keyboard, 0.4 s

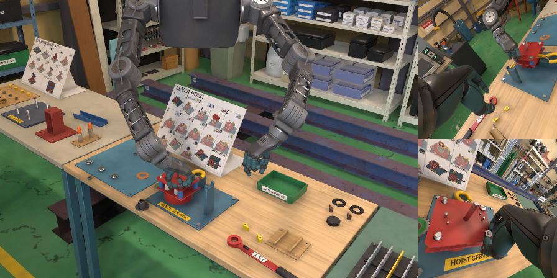R -86 863 1263, 0 100 0, 95 0 30, 7, tips 18 33 106, 17 67 108, 7 44 74, -10 40 66. L 168 732 1177, 0 100 1, 93 -1 37, 17, tips 15 -25 125, 15 -70 125, 6 -43 74, -10 -40 66. Base. Camera 947, 1 46 89, 100 -2 0

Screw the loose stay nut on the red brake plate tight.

R> x5 thumb 0 2 0 index 1 -4 0 middle -1 0 1 ring 0 0 1
